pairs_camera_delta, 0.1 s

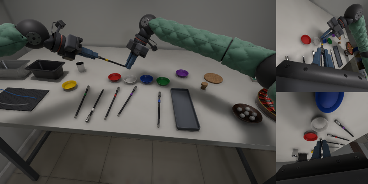R -48 -129 731, -47 83 31, 52 54 -66, 7. L -182 -149 608, 71 15 69, 70 -9 -71, 11. Camera 460, 0 -77 -64

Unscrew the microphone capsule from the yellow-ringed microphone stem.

R: position x=+0 y=+0 z=+0 rotation rx=+0.1 ry=-0.1 rz=+0.0 grip=-7 | L: position x=+0 y=+0 z=-1 rotation rx=-19.5 ry=-4.0 rz=-18.9 grip=-11
